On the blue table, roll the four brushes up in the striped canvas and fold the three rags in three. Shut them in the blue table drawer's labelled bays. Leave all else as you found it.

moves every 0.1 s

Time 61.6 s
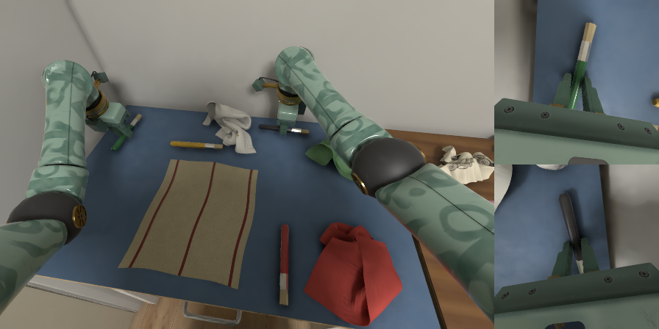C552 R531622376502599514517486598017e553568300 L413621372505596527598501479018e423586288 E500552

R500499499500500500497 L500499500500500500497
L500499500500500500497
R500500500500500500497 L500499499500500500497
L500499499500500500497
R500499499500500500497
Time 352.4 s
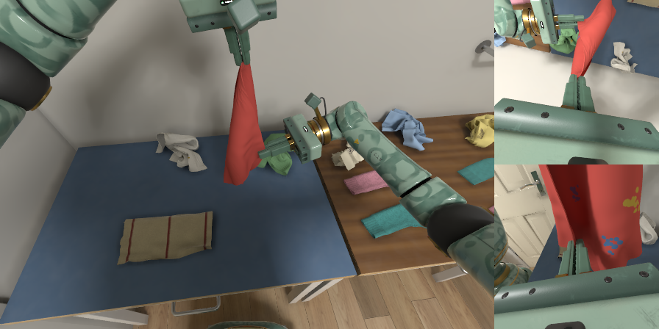C552 R510604337406525476475500597002e589590285 L501550343514593534401515498002e432535309 E500552

R514497501504502492500 L498505498498487495500
R516497502504502491500 L497505498497486495500
R517497502504502492500 L498505498496485495500
R517497502504502492500 L498505498497485495500
R516497502504502491500 L497506498497485495500
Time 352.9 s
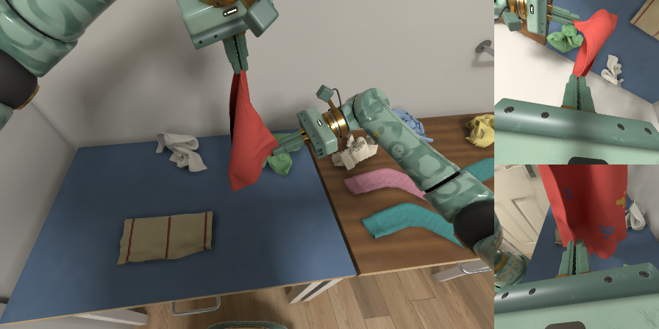C552 R518603338410539482478496598002e597586284 L500553342514593533406523474002e429534309 E500552

R516496502504502491500 L497506498497486495500
R516495502505502491500 L497506497497486494500
R516494502505502491500 L497506497497485494500
R516493502504502490500 L497507498496485495500e496503499
R516493502504503490500 L497508498496485495500
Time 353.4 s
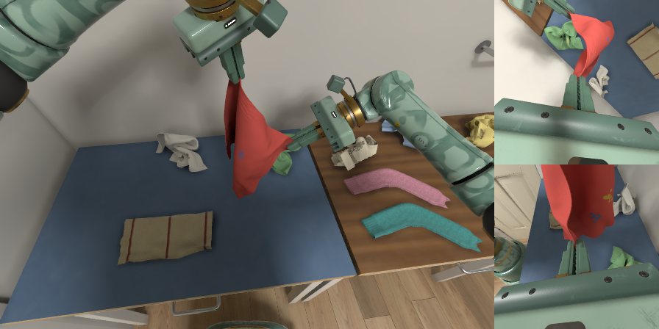C552 R528600340419557490482492598002e604580283 L498557341514594531422530446002e426535308 E500552

R516492502505503490500 L497508498497485495500
R516491502505503489500 L497508498497485496500
R516490502505502489500 L497508498497486496500
R516489502504502490500 L496508498497486495500
R516488502504503490500 L496509498497485495500
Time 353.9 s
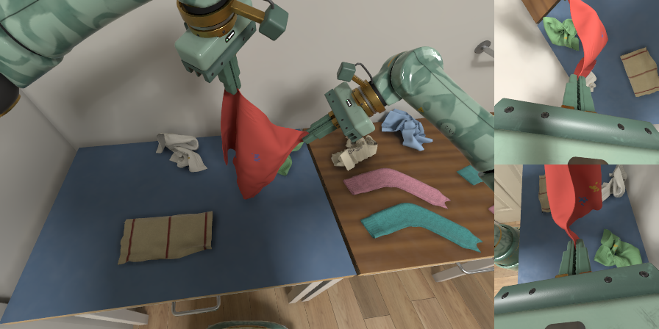C552 R536595342431572499484487598002e610573283 L496562341514594530442533425002e422536308 E500552

R515487501505503489500 L496509498497485495500
R514488501505503489500 L497509497497485495500
R512487501504503489500 L497509497496485495500
R511486502504504489500 L497509498496485496500e495505499
R510486501505504488500 L497509498497485496500
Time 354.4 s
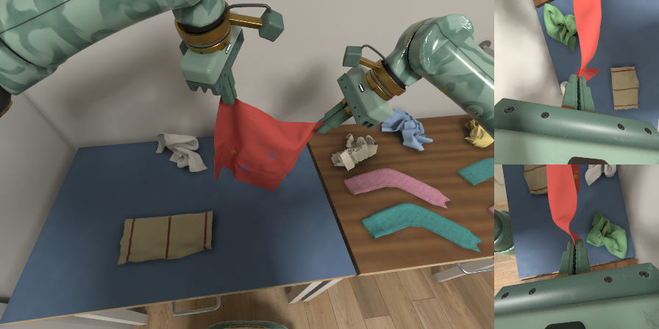C552 R543588343448585510488481597002e614564284 L495567339515595528469531410002e420537307 E500552

R509485501505504487500 L497509498498485496500
R507484501504505487500 L497508498497485496500
R506484501504505487500 L497509498497485495500
R506484500505505487500 L497509498497485495500
R506483500505504487500 L497509498497486496500
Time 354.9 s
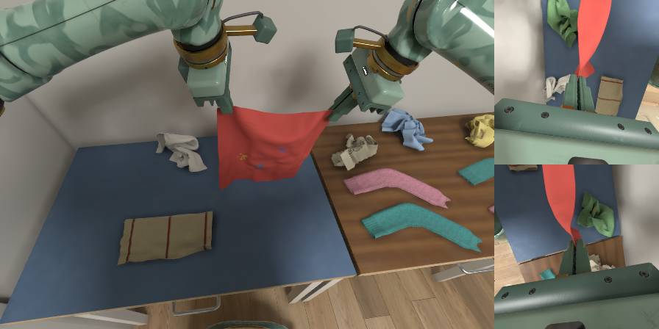C552 R547579343471593521491475597002e614554288 L493572339515595527498528404002e417539306 E500552

R505485500503503489500 L498507498498488497500
R504489500502503492500 L499505498499492497500
L500502499499496498500
R501498500 L500500499
hold
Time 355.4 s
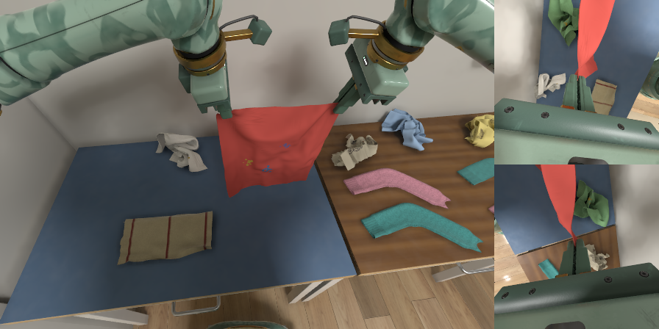C552 R548575343480595524492474596002e613548290 L493574338515595527509525404002e416539306 E500552

hold
hold
hold
hold
hold
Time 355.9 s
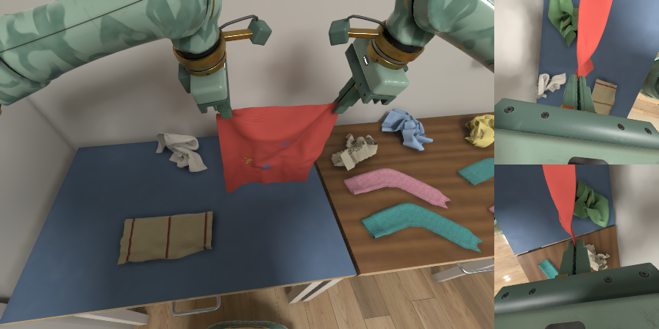C552 R548575343480595524492474596002e613548290 L493574338515595527508526404002e416539306 E500552

hold
hold
hold
hold
hold
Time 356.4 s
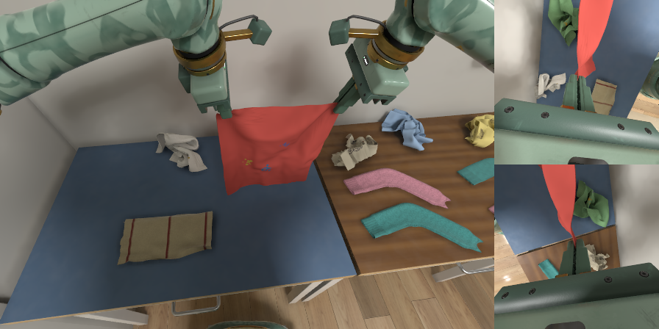C552 R548575343480595524492474596002e613548290 L493574338515595527508526404002e416539306 E500552

hold
hold
hold
hold
hold
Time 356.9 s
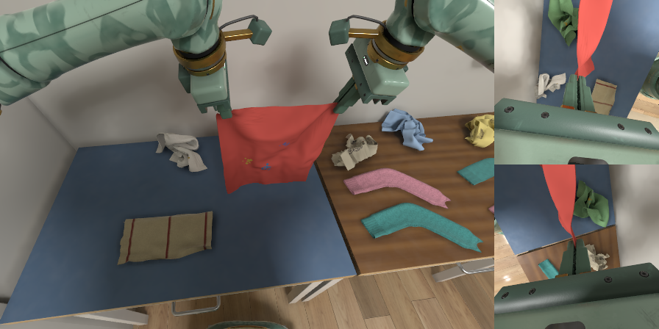C552 R548575343480595524492474596002e613548290 L493574338515595527508526404002e416539306 E500552

hold
hold
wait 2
R500504502 L499504502
R500509505499500500500 L499508505499499500500
R500514508497500499500 L499513508497499500500
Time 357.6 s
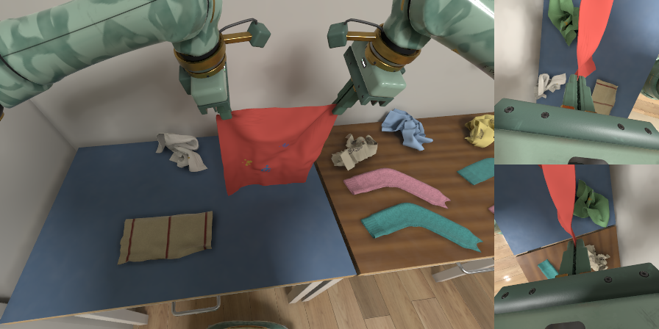C552 R548577345480595523491475596002e612549290 L492576339515595526509525404002e416540306 E500552

R501516508497500499500 L499517509497500500500
R501517504497500499500 L500518504497500500500
R501516497497500500500 L501517497497500500500
R502516489496500500500 L501515489497500499500e498514498
R502515484496500500500 L501515483496500499500
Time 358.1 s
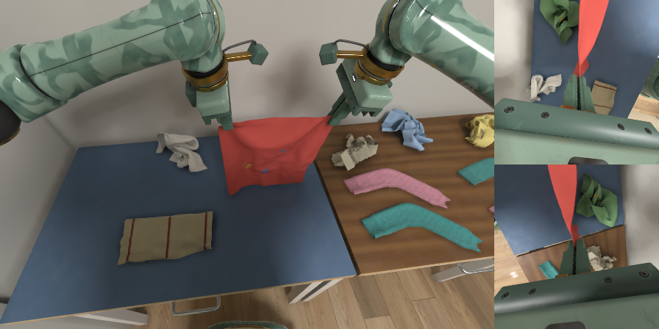C552 R549586345481597517491481598002e611553290 L493584341515597521509520402002e416547305 E500552

R502514481496500499500 L501514480496500500500
R502513479496500499500 L502513479496500500500
R502512478496500500500 L502512478496499500500
R503512477496500500500 L502512478496500500500
R503512477496500500500 L502512478496500500500
